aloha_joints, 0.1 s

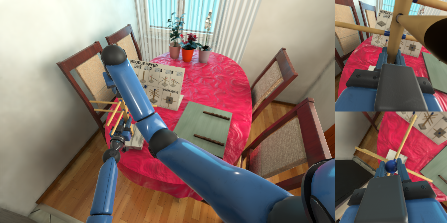R joints -25 59 76 -6 -106 9, 714 53 364, 47 11 -87, 22 -98 0, 32. L joints -11 11 84 65 -11 -64, 709 53 166, 93 -36 1, -36 -93 1, 23. Torso joints 610. Base. Head -14 45. Camera 110 -20 782, 69 -18 -70, -25 -97 0
[-0.192, 0.200, 1.471, 1.127, -0.197, -1.112, 0.25, -0.434, 1.031, 1.323, -0.104, -1.855, 0.160, 0.34, 0.610, 0.000, 0.000, 0.000, -0.250, 0.780]

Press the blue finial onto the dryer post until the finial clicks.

[-0.193, 0.199, 1.473, 1.129, -0.195, -1.118, 0.00, -0.436, 1.039, 1.321, -0.111, -1.865, 0.158, 0.23, 0.610, 0.000, 0.000, 0.000, -0.249, 0.780]
